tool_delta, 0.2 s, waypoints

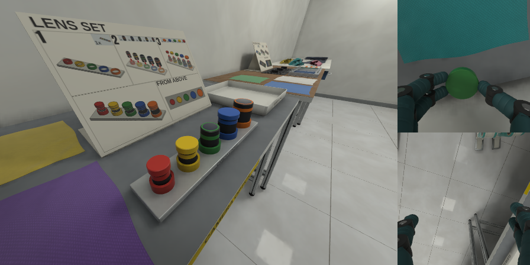R 382 -45 98, 0 100 1, -94 0 34, 126, tips 0 -75 146, 12 74 147, -12 74 147. L -739 142 141, 0 100 1, -85 1 -53, 40, tips 0 28 145, 12 -30 146, -12 -29 146. Base. Head 20 32. Camera 210, 0 53 85, 100 0 0

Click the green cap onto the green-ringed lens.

R501500500500500500500 L497486470500500500485t500494498i500506499m500505499 B500499500 E499500
